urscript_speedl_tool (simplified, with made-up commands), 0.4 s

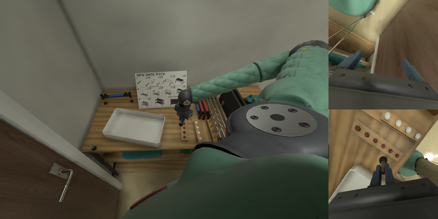R 118 700 499, 0 100 0, 68 0 -74, 11. L -301 956 -182, -25 87 42, -90 -5 -44, 110. Base. Head -38 50. Camera 1653, 0 77 64, 100 0 0

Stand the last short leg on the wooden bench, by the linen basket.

right: speedl(in_tool([-0.219, -0.089, -0.016, -0.01, 0.01, -0.25]), a=5)
right: rq_move(255)
left: speedl(in_tool([0.000, 0.000, 0.000, 0.00, 0.00, 0.00]), a=5)
left: rq_move(0)
set_base([0.000, 0.000, 0.000])
set_head([0.00, 0.00])
